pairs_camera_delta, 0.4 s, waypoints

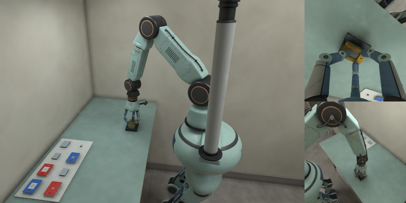R -127 123 1229, -6 88 46, -11 45 -88, 33, tips 0 -24 146, 21 13 146, -21 13 146. Base. Camera 739, 5 -89 -46

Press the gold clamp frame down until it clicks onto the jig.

position x=-1 y=+0 z=+1 rotation rx=-0.1 ry=+0.0 rz=+0.1 grip=-2 thumb thumb_x=+0 thumb_y=+1 thumb_z=+0 index index_x=-1 index_y=-1 index_z=+1 middle middle_x=+1 middle_y=-1 middle_z=+0 | base forward=+0 left=+0 turn_left=+0.0
